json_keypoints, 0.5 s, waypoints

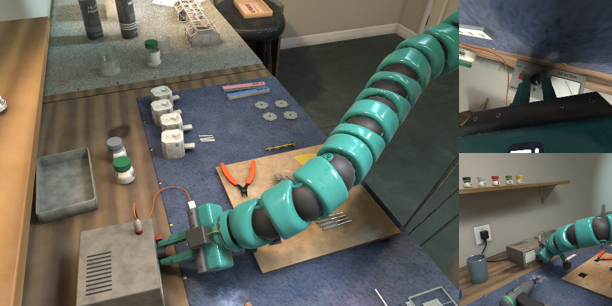R 540 528 33, 79 32 -53, -58 67 -46, 21. Camera 251 844 620, 35 -68 -64, -89 -45 0
{"arm": {"points": [446.1, 490.0, 97.1, 552.4, 514.5, 42.9, 528.2, 542.4, 24.0]}}

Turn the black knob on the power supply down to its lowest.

{"arm": {"points": [442.7, 492.9, 97.4, 554.0, 511.7, 47.8, 521.3, 548.7, 20.5]}}
